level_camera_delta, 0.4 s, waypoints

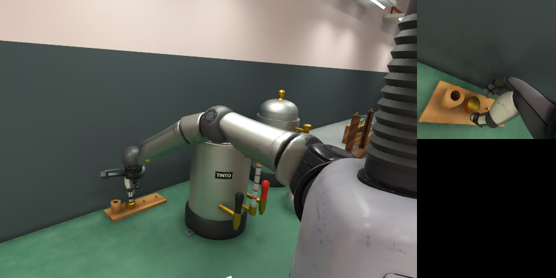R -233 468 815, 0 100 0, -25 0 97, 43, tips 12 12 104, 20 67 106, 5 67 106, -8 34 56. Base. Camera 525, 2 29 96, 100 -7 0

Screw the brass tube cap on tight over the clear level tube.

R500530500500500500501t500500500m500500500r500500500 B500500500
